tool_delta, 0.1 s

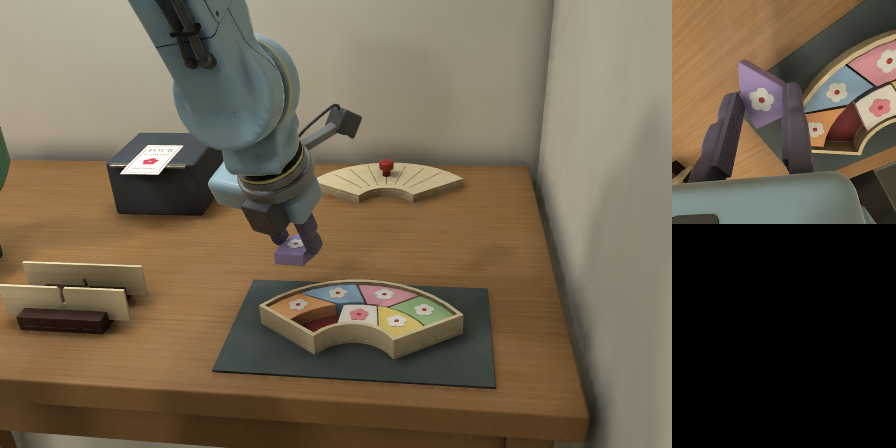R -46 338 597, 21 92 33, 85 0 -53, 31. Camera 403, -2 47 88, 100 5 0

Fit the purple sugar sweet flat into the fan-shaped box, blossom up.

R477532491489500527497
